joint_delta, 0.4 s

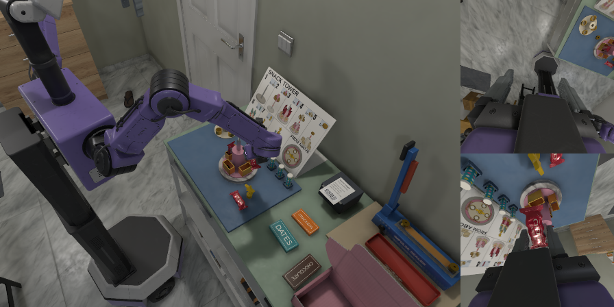R joints 152 21 -29 101 55 -66 73, 479 -402 213, 24 49 -84, -91 42 -1, 38. L joints 157 34 55 78 16 -144 93, 443 226 543, 0 0 -100, 0 -100 0, 94. Torso joints 789. Base. Camera -56 -882 1056, 43 48 -76, 74 -67 0

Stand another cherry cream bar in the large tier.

R601565486645606641414462 L500500500500499500500500 B500500500
